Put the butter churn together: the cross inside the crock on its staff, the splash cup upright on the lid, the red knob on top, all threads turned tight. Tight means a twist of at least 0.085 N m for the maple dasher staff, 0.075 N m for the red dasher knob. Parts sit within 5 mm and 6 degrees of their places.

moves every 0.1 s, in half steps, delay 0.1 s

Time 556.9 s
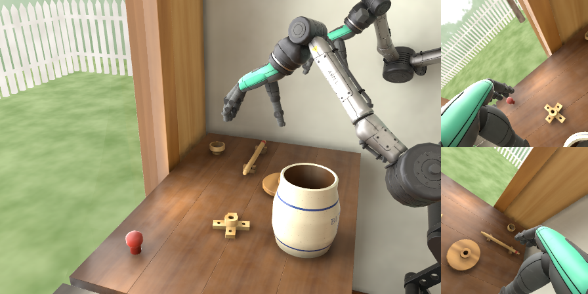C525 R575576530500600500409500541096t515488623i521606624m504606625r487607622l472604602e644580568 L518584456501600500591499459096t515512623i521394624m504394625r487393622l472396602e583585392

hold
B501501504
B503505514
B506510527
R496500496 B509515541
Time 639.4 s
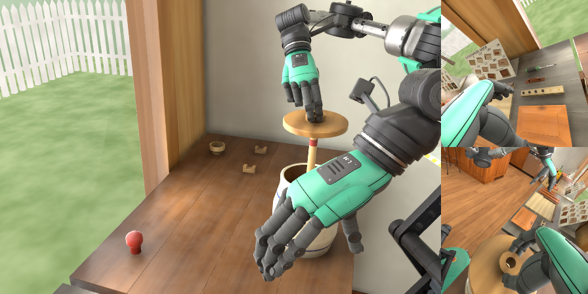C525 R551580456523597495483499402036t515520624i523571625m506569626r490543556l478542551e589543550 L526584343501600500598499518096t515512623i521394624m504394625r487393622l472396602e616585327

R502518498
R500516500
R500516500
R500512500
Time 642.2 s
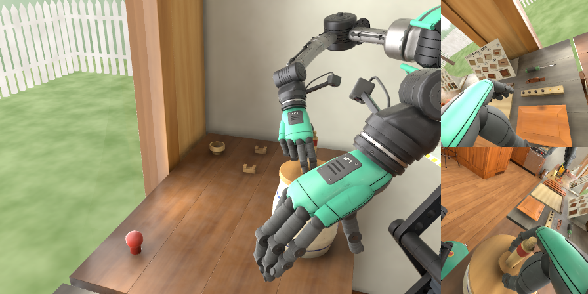C525 R551613455522597495483499402036t515519624i524571625m507569625r490543556l478542551e588551549 L526584343501600500598499518096t515512623i521394624m504394625r487393622l472396602e616585328

R502500500500498500500t500499500i500501500m500501500
R502500500500498500500t500499500i500502500m500502500
R500500500500496500500t500498500i500502500m500503500
R500498500t500495500i500505500m500508500r500499501l500499501
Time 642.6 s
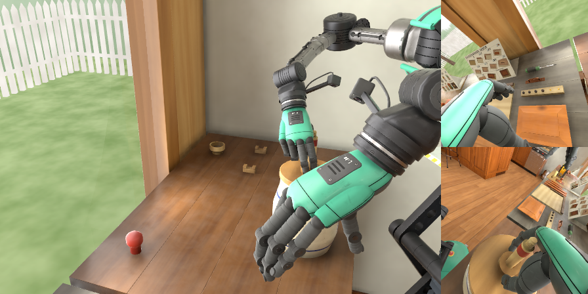C525 R551613455522597495484499401040t515517624i524573625m507571625r490543556l478542551e588551549 L526584343501600500598499518096t515512623i521394624m504394625r487393622l472396602e616585328

R500492500t500491500i500510500m500515500r500499502l500500503
R500484500500502500500t500487500i500515500m500518500r500498506l501498505
R500468500t500486500i499516500m500515500r500499504l500499503
R500452502500504500500t500491500l501498505
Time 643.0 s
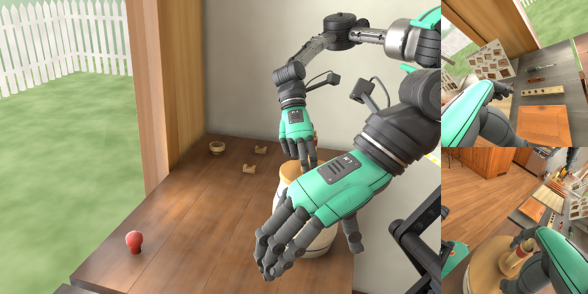C525 R551611455522597495484499401068t515505624i524587625m507589626r490541560l478540555e588551550 L526584343501600500598499518096t515512623i521394624m504394625r487393622l472396602e616585328

R500432500r500498503e508474508
R500416500i500501500
R500406500r500499503
R500408500t500501500l500500501
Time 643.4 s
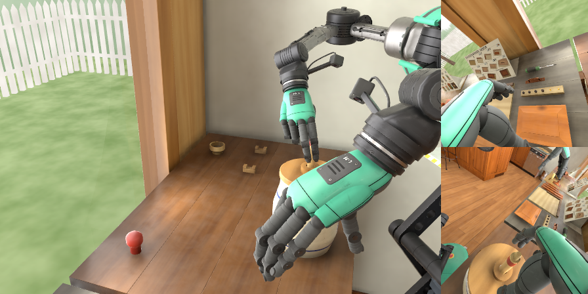C525 R551599455522597495483499401081t515499624i523594625m507595626r491539563l479539559e589547550 L526584343501600500598499518096t515512623i521394624m504394625r487393622l472396602e616585327

R500430500
R500452500r500501501
R500476500
hold
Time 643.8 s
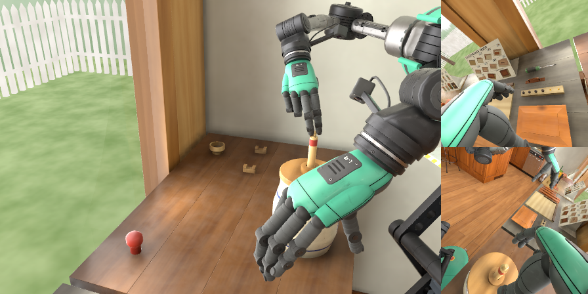C525 R551583455522597495483499401080t515500624i524594625m507595626r491540565l479539560e589544550 L526584343501600500598499518096t515512623i521394624m504394625r487393622l472396602e616585327

hold
hold
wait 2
R502502500
hold
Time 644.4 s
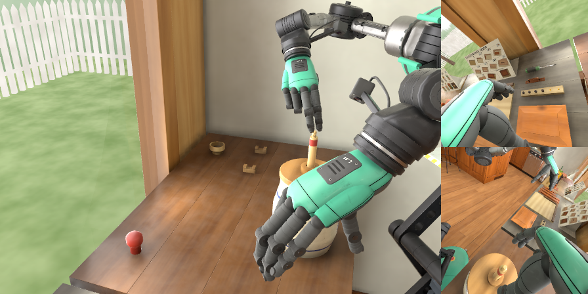C525 R551583455522597495483499401080t515500624i524594625m507595626r491540566l479539560e589544550 L526584343501600500598499518096t515512623i521394624m504394625r488393622l472396602e616585327

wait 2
R500498500
L500498500
Re500504500 Le494506502
Re498510500 Le490510502
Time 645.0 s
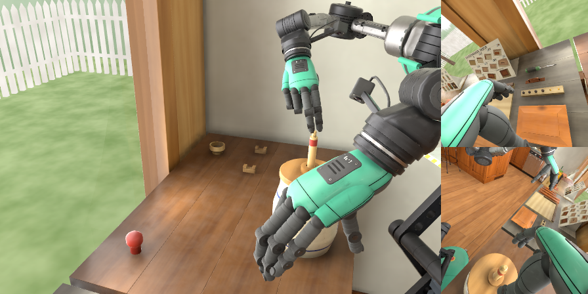C525 R551583455522597495483499401080t515500624i524594625m507595626r491540566l479539560e589544550 L526583343500600500598499518096t515512623i521394624m504394625r487393622l472396602e615585328

Re498518500 Le488516500
R500496500e498520500 L500496500e486514498
Re496524500 Le482518498
Re494528498 Le480520498
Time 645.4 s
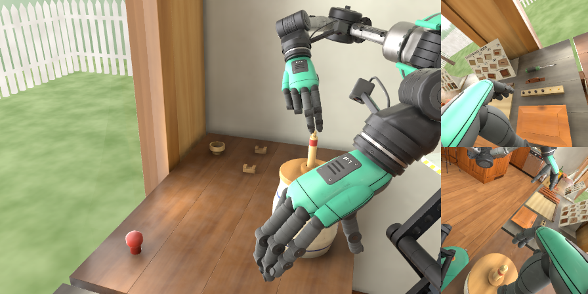C525 R551583455522597495483499401080t515500624i524594625m507595626r491540566l479539560e589547550 L526583343500600500598499518096t515512623i521394624m504394625r487393622l472396602e613588328

Re494532498 Le478522498
Re492532498 Le476522498
Re492534498 Le474524498
Re490536496 Le472524498
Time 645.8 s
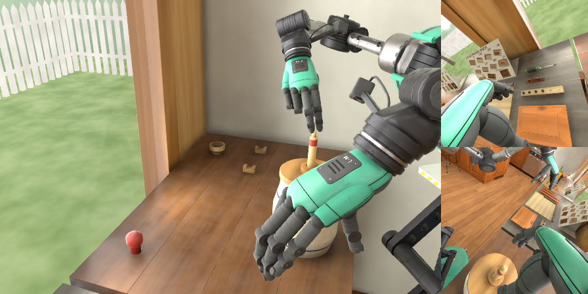C525 R551583455522597495483499401080t515500624i524594625m507595626r491540566l479539560e587554550 L526583343501600500598499518096t515512623i521394624m504394625r487393622l472396602e608593327

Re488538496 Le470524498
Re486538494 Le470524500
Re486536494 L502498498e470524500
Re486536494 Le470522500
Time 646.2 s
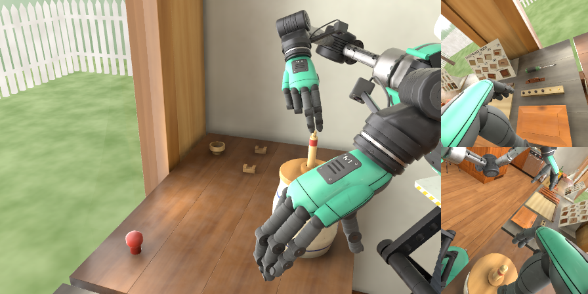C525 R551583455522597495483499401080t515500624i524594625m507595626r491540566l479539560e586560549 L526583343501600500598499518096t515512623i521394624m504394625r487393622l472396602e603597327

Re484536494 Le470522500
Re484536494 Le474516496
Re484534492 L500500500e482508488
Re482534492 L500500500e488502480
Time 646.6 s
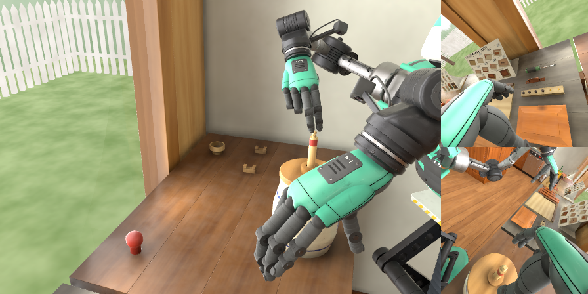C525 R551583455522597495483499401080t515500624i524594625m507595626r491540566l479539560e583568548 L526583343501600500598499518096t515512623i521394624m504394625r488393622l472396602e598601327

R500500500e482532492 L500500500e492500480
Re484530492 L500500500e494500484
Re486524492 L500500500e496500486
R500502500e488520494 Le496500488
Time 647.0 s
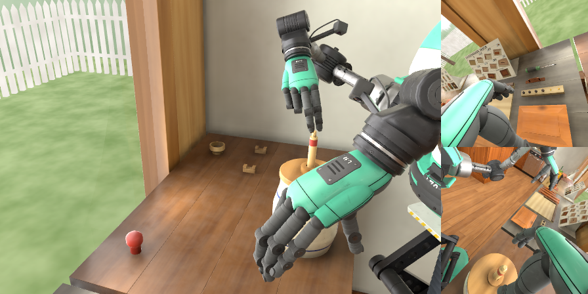C525 R551583455522597495483499401080t515500624i524594625m507595626r491540566l479539560e579574546 L526583343501600500598499518096t515512623i521394624m504394625r488393622l472396602e595602323

Re490516494 L500502500
L500502500
Re494508496 Le502500494
hold
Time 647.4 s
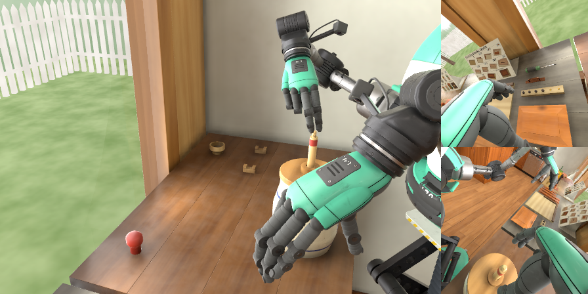C525 R551583455522597495483499401080t515500624i524594625m507595626r491540566l479539560e577578545 L526583343500600500598499518096t515512623i521394624m504394625r488393622l472396602e594602322

hold
hold
hold
hold
R494502516502504500500t500498500i500502500m500502500
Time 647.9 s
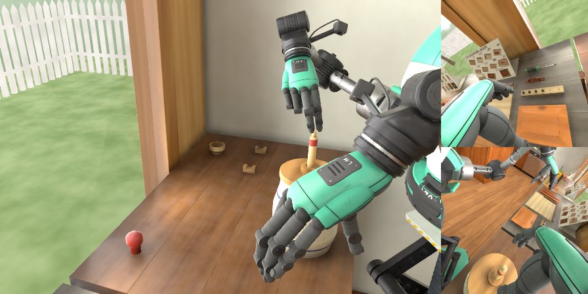C525 R551583455522597495483499401080t515500624i524594625m507595626r491540566l479539560e577578545 L526583343500600500598500518096t515512623i521394624m504394625r487393622l472396602e595602321

R484500536502510502500t500493500i500507500m500507500
R472500566500516502500
R463500590500522502500
R457500608502526502500
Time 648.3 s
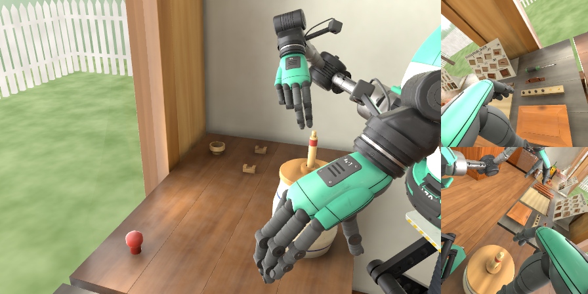C525 R546583467520598493473499404094t515493624i524601625m507601626r491540566l479539560e582582550 L526584343500600501598500518096t515512623i521394624m504394625r488393622l472396602e595602321

R453498616502528504500
R453498618502530504500
R451498618502530504500
R451500618504528502500
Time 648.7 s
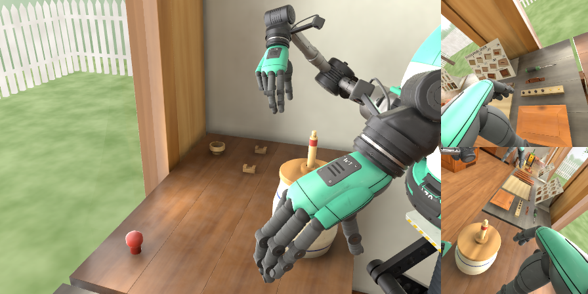C525 R537583488517598490456498410094t515493624i524601625m507601626r491540566l479539560e589586554 L526584343500600501598500518096t515512623i521394624m504394625r487393622l472396602e595602321

R451500618504528502500
R451500616504528502500
R453502616504530504500
R453512614504530504500
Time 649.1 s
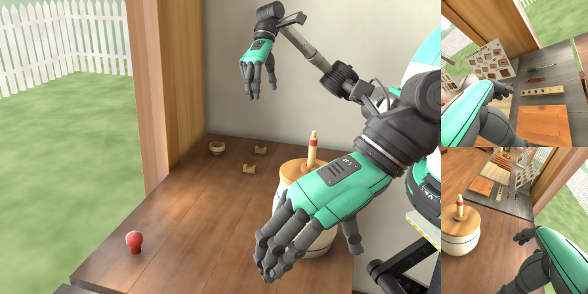C525 R527583512514598488439499421094t515493624i524601625m507601626r491540566l479539560e594589557 L526584343500600500598500518096t515512623i521394624m504394625r488393622l472396602e595602321

R455526610504530504500
R457548602504528502500
R461566596504530502500
R463580590504530502500
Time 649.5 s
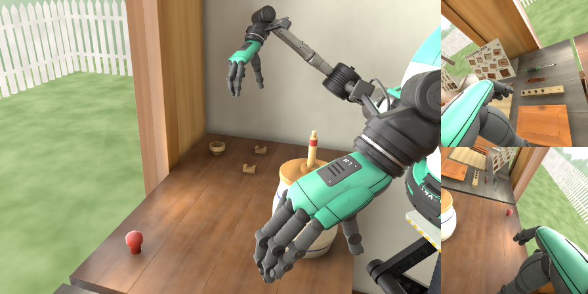C525 R518590534510599488424499435094t515493624i524601625m507601626r491540566l479539560e596591558 L526584343500600500598500518096t515512623i521394624m504394625r487393622l472396602e595602321

R463586586504530504500
R463588584504530504500
R463588584504530502500
R465590586504528502500
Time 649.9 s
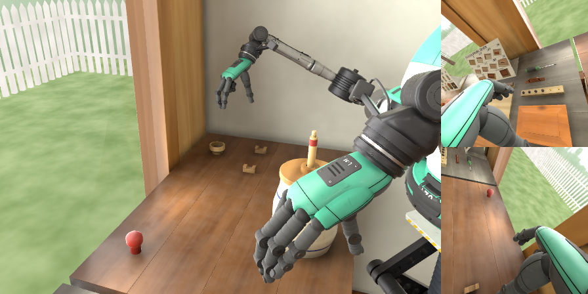C525 R510609554506599488411500455094t515493624i524601625m507601626r491540566l479539560e602595560 L526584343500600500598500518096t515512623i521394624m504394625r488393622l472396602e595602321

R465590586504528502500
R463590586506530502500
R463588584506530502500
R462588582504530502500
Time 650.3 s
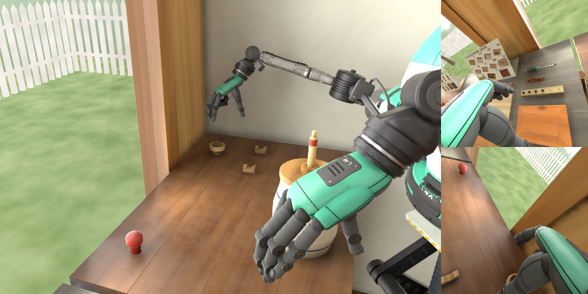C525 R503627571503599490404500474094t515493624i524601625m507601626r491540566l479539560e601596559 L526584343500600500598500518096t515512623i521394624m504394625r487393622l472396602e595602321

R464586578504528502500
R470578566504524502500
R476566550504518502500
R486546528504510502500
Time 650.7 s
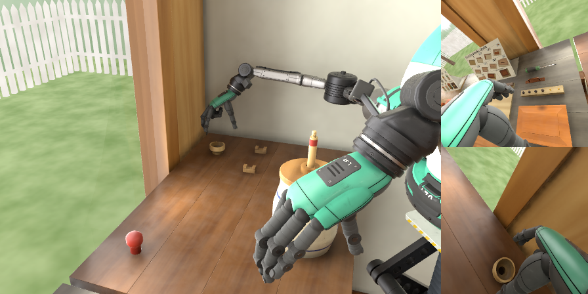C525 R497643585501600491400501490094t515493624i524601625m507601626r491540566l479539560e595597557 L526584343500600500598500518096t515512623i521394624m504394625r488393622l472396602e595602321

R492526510
hold
R498504498
hold
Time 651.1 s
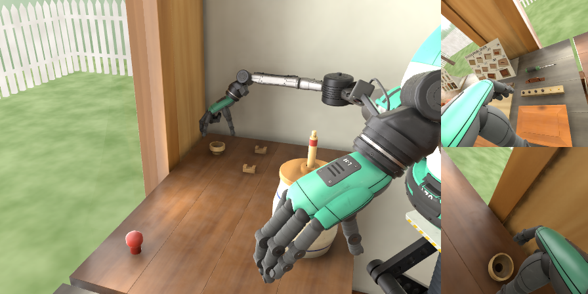C525 R496646587501600492400500492094t515493624i524601625m507601626r491540566l479539560e594598557 L526584343500600500598500518096t515512623i521394624m504394625r488393622l472396602e595602321

hold
hold
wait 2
R500498498e500494502
Re500494502
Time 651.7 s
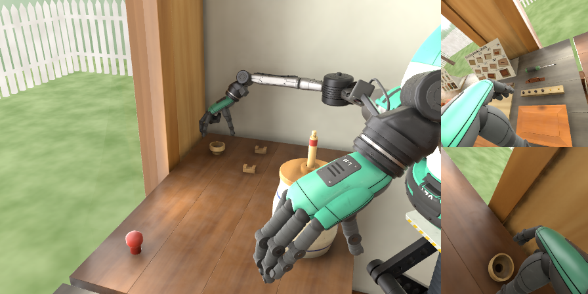C525 R496647587501600492400500492094t515493624i524601625m507601626r491540566l479539560e593598557 L526584343500600500598500518096t515512623i521394624m504394625r487393622l472396602e595602321

hold
R500500500
hold
R500504500t500505500i500494500m500495500
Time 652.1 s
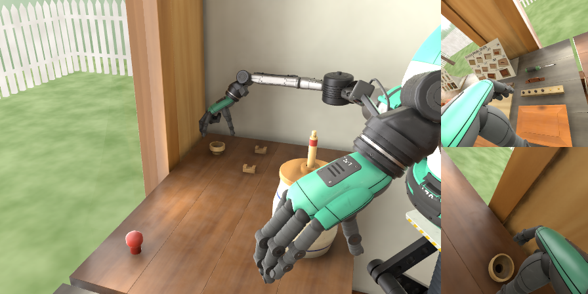C525 R496646586501600492400500492094t515493624i524601625m507601626r491540566l479539560e593597557 L526584343500600500598500518096t515512623i521394624m504394625r487393622l472396602e595602321

R500512500t500511500i500489500m500489500
R500526502t500511500i500489500m500489500
R498538502t500510500i500489500m500488500
R496546502t500510500i500489500m500488500
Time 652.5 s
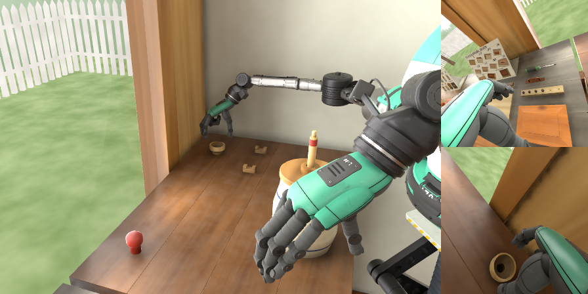C525 R495651587501600492400500492068t515505625i523587626m507588626r491540566l479539560e593598557 L526584343500600500598500518096t515512623i521394624m504394625r487393622l472396602e595602321

R498544500t500511500i500490500m500489500
R500534500498500500500i500496500m500495500
R500522500t500502500i500497500m500497500
R502516500t500504499i500497499m500496499
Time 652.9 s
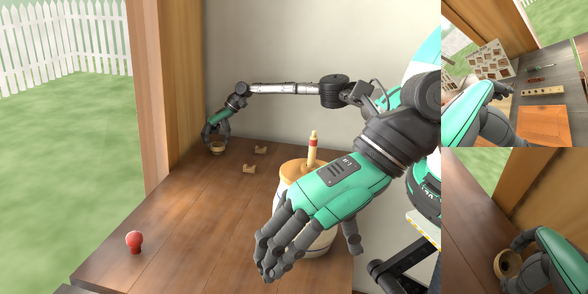C525 R495658587501600491400500492052t515513625i524580626m507580626r491540566l479539560e591599556 L526584343500600500598500518096t515512623i521394624m504394625r487393622l472396602e595602321

Rt501508499i500495499m499495499r499501499l500500498
Rt501510499i500495500m500494499r499501498
Rt501511499i499494500m500494499r500500497l500500498
Rt501512499i499493500m500493499r500500497l501501498
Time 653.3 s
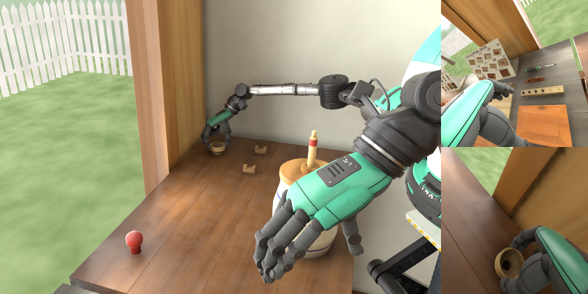C525 R495659587501600491400500492051t515513624i524579625m506579625r490541564l478539558e591599556 L526584343500600500598500518096t515512623i521394624m504394625r487393622l472396602e595602321

R500502500t501514499i499492499
Rt501515498m500492498r500501498l500501498
Rt502516498i499492499
Rt502518498i499491499m500492498r500501498l500500498
R500498500t502519498m500491499r500501498l500501498
R500492500t502520497i499490499m500491498r500501498
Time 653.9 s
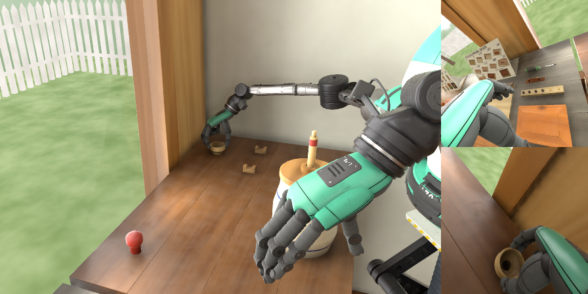C525 R495659587501600491400500492050t515513624i524578625m506578625r490542560l478540554e591599556 L526584343500600500598500518096t515512623i521394624m504394625r487393622l472396602e595602321

R502476498t502521497m500490498r500501498l500501498
R504454494500498500500t501519497r500501498
R508432482500490500500t501517498i499491499m500491498r500501498l500500498
R514416464500482500500t501516498m500492498
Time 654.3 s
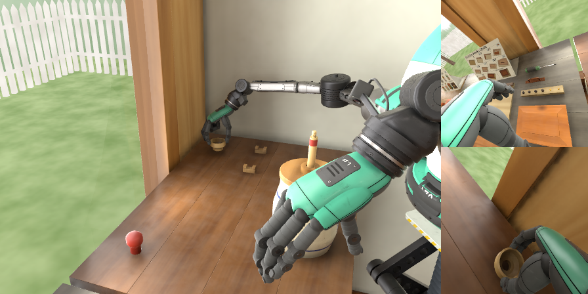C525 R495653586501600491400500491050t515513624i524578626m506578626r490543557l478541552e592598556 L526584343500600500598500518096t515512623i521394624m504394625r487393622l472396602e595602321

R522404450500476500500t501515498i499492499
R526398440500470500500t501514498m500493498r500500499
R528396434500468500500l501501500
R528396432500466498500i499493499
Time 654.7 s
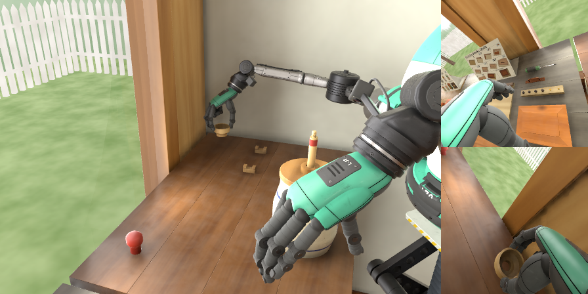C525 R500634575502600492404499473051t515512624i524578626m506578625r490543556l478541551e598596558 L526584343500600500598500518096t515512623i521394624m504394625r488393622l472396602e595602321

R528398432498466498500t501516498i499492499
R528398432498466498500
R530402428498466500500t501517498m500492498
R532408422500464500500
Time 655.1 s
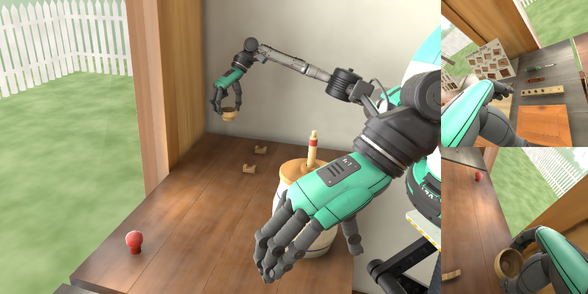C525 R505613562504600493412500452051t515512624i524578625m506578625r490543556l478542551e599594559 L526584343500600500598499518096t515512623i521394624m504394625r487393622l472396602e595602321

R537422414500464498500
R541440402498466498500
R543454394498466498500
R545464388498466498500
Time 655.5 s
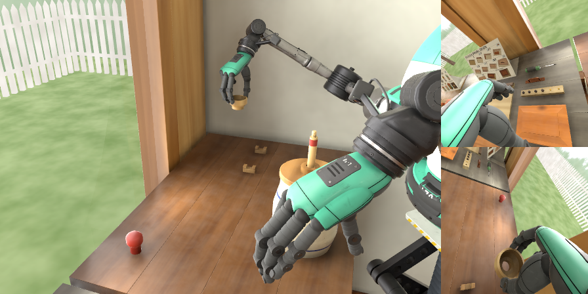C525 R513599544505600494426500432050t515513624i524578625m506578625r490543556l478542551e597593558 L526584343500600500598499518096t515512623i521394624m504394625r487393622l472396602e595602321

R547468386498466498500
R547470384498466498500
R547470384498466498500
R547470384498466498500e480488490
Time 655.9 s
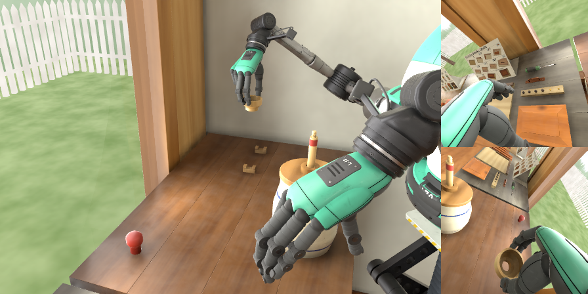C525 R524592518507600496446501416050t515513624i524578625m506578625r490543556l478542551e596592558 L526584343500600500598500518096t515512623i521394624m504394625r487393622l472396602e595602321

R549470386498466498500e476484488
R549468386498466498500e470478486
R547470386498466498500e464478480
R547470384498466500500e458474476
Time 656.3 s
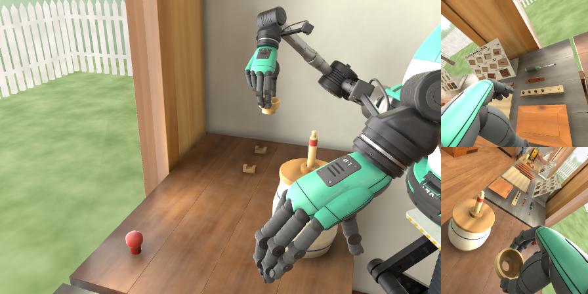C525 R532586499508600498465501406050t515513624i524578625m506578625r490543556l478542551e592589556 L526584343500600500598500518096t515512623i521394624m504394625r488393622l472396602e596601321

R547472386498466498500
R547468386498466498500
R547468388498466498500
R547472390498468500500e446464454
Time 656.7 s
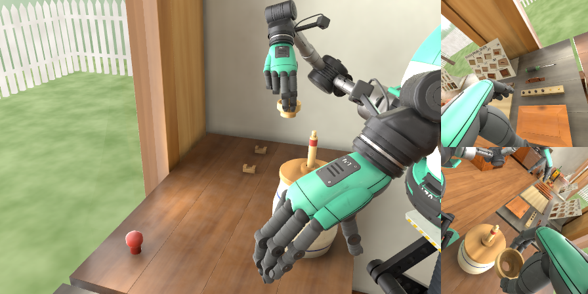C525 R542580475508600500488501401050t515513624i524578625m506578625r490543556l478542551e583584550 L526584343500600500598500518096t515512623i521394624m504394625r487393622l472396602e595602321

R543480404498472500500e454468456
R534492424498478500500e466476464
R520504452500486498500
R510510476
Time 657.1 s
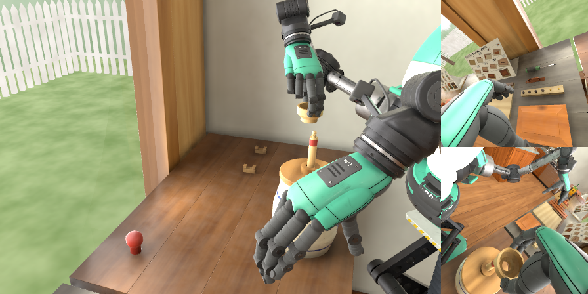C525 R550577457508600501507501400050t515513624i524578625m506578625r490543556l478542551e572577541 L526584343500600500598499518096t515512623i521394624m504394625r487393622l472396602e595602321

R504508494498498500500
hold
hold
hold
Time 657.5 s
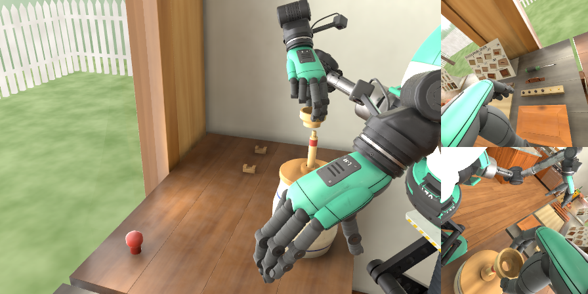C525 R550578456508600501508500400050t515513624i524578625m506578625r490543556l478542551e572577541 L526584343500600500598500518096t515512623i521394624m504394625r488393622l472396602e595602321

hold
R502506498500500498500
R506512498502500496500
R508518498502500494500
R506520500
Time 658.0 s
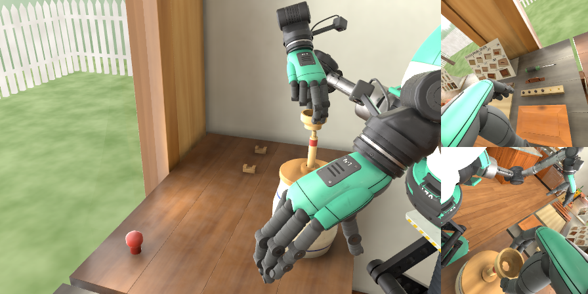C525 R551581455511599502508501400050t515513624i524578625m506578625r490543556l478542551e572578541 L526584343500600500598500518096t515512623i521394624m504394625r487393622l472396602e595602321

R504520500
R502518500
R502516500
R500516500
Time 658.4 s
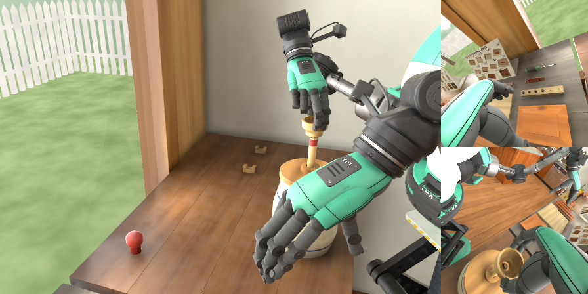C525 R552585455511599502508501400050t515513624i524578625m506578625r490543556l478542551e572580542 L526584343500600500598500518096t515512623i521394624m504394625r488393622l472396602e595602321

R500514500
R500510500
hold
hold
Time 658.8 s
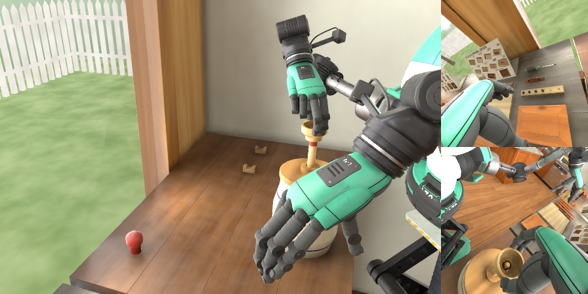C525 R552587455511599502508501400050t515513624i524578625m506578625r490543556l478542551e573581543 L526584343500600500598500518096t515512623i521394624m504394625r487393622l472396602e595602321

hold
hold
R502500502
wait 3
R502510500
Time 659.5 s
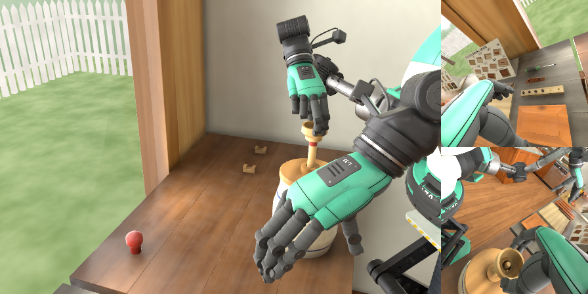C525 R552587455511599502508501400050t515513624i524578625m506578625r490543556l478542551e573581543 L526584343500600500598500518096t515512623i521394624m504394625r487393622l472396602e595602321

R502522500
R502542502
R500556502500500498500
R500558500e514516514
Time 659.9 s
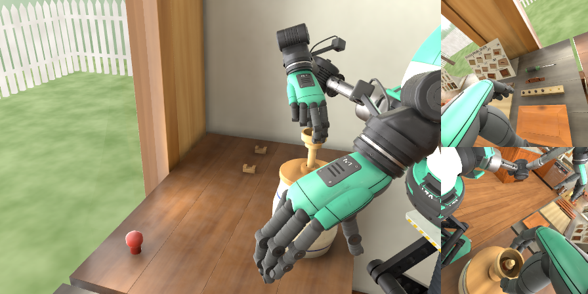C525 R552595456512599502508501400050t515513624i524578625m506578625r490543556l478542551e575584545 L526584343500600500598500518096t515512623i521394624m504394625r487393622l472396602e595602321

R500550500
R502536500
R502528500
R500516500
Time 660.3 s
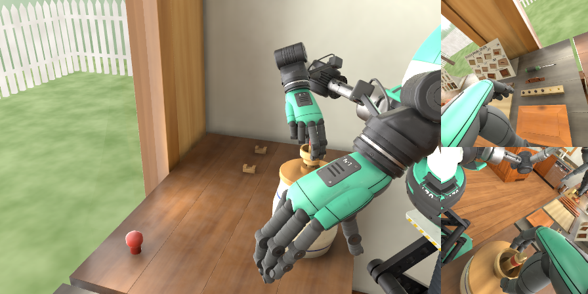C525 R552603456512599502508501400050t515513624i524578625m506578625r490543556l478542551e576586547 L526584343500600500598500518096t515512623i521394624m504394625r487393622l472396602e595602321

R500510500
hold
Rt500517498m500493499
hold
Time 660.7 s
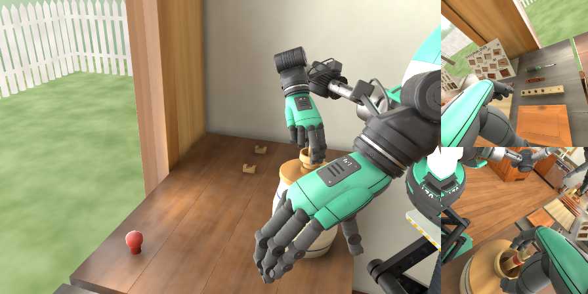C525 R552604456512599502508501400050t515512624i524578625m506578625r490543556l478542551e577587547 L526584343500600500598500518096t515512623i521394624m504394625r488393622l472396602e595602321

hold
R500500500500498500500t500509499i499496499m500496499
Rt501500500i500499500m500499500
R502500500500498500500t501499500i500501500m500501500
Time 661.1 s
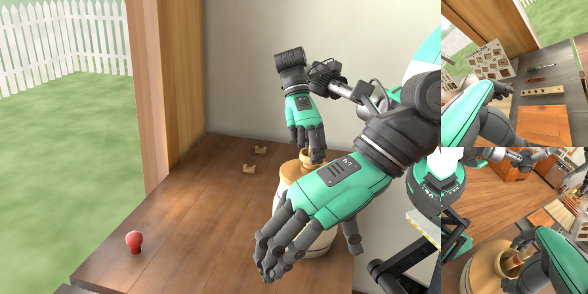C525 R552604456512599502509501400051t514512624i523578625m506578625r490543556l478542551e577587547 L526584343500600500598500518096t515512623i521394624m504394625r487393622l472396602e595602321

R502498500500498500500t500499500i500502500m500502500
R502492500t500499500i500502500m500502500
R498484500t500498500i500503500m500503500
R492474500500502500500t500493500i500509500m500509500r500498503l500498502
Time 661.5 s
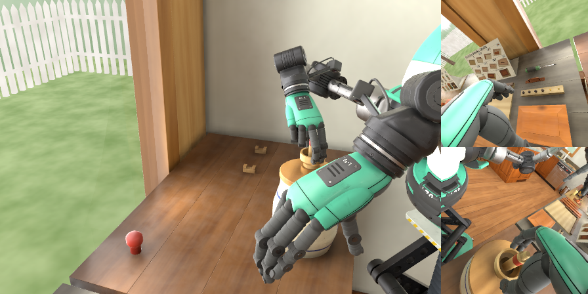C525 R552604455512599502510501400056t515510624i524581625m506580625r490543556l478542551e577587547 L526584343500600500598500518096t515512623i521394624m504394625r487393622l472396602e595602321

R484464498t500489500i500512500m500512500r500499503l500499503
R462460496500502500500t500492500r500498506l501498505
R438462494500504502500r500499504l500499504
R414478493500512502500r500500504e466484468
